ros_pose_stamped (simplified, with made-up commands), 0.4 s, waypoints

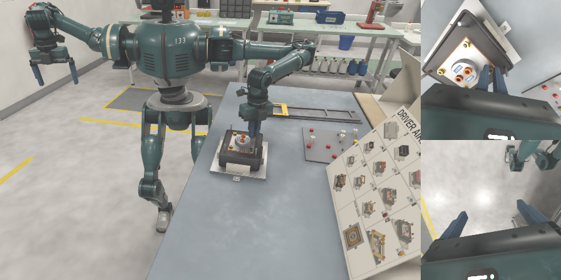R 250 -379 235, 0 0 -100, -18 98 0, 110. L 343 343 86, 1 0 -100, -42 91 0, 11. Base. Camera 1163 213 604, -83 -3 -56, -4 100 1
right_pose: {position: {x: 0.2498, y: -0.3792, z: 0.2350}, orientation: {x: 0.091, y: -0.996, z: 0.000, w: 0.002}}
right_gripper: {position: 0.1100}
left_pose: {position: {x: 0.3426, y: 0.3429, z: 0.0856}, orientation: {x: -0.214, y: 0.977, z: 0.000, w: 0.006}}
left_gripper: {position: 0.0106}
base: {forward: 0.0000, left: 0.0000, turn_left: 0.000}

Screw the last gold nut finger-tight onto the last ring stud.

right_pose: {position: {x: 0.2498, y: -0.3792, z: 0.2349}, orientation: {x: 0.087, y: -0.996, z: 0.001, w: 0.002}}
left_pose: {position: {x: 0.3422, y: 0.3429, z: 0.0864}, orientation: {x: -0.204, y: 0.979, z: -0.001, w: 0.006}}
left_gripper: {position: 0.0206}
base: {forward: 0.0002, left: -0.0001, turn_left: 0.000}
